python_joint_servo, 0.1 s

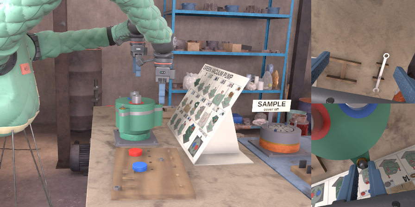R joints -49 139 47 119 111 -65 70, 668 -186 146, 0 0 -100, 14 99 0, 18. L joints 99 46 -84 126 -79 96 -96, 593 121 207, 0 0 -100, -6 100 0, 110. Torso joints 546. Camera 508 -1324 389, 12 97 -22, 99 -11 3
right.servo_j([-0.861, 2.430, 0.825, 2.074, 1.939, -1.139, 1.224])
right.gripper.move(0.018)
left.servo_j([1.723, 0.800, -1.473, 2.198, -1.373, 1.674, -1.669])
left.gripper.move(0.110)
torso.move(0.546)

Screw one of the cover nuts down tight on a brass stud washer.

right.servo_j([-0.913, 2.404, 0.892, 2.075, 1.905, -1.185, 0.740])
left.servo_j([1.722, 0.800, -1.474, 2.199, -1.375, 1.673, -1.669])
torso.move(0.548)
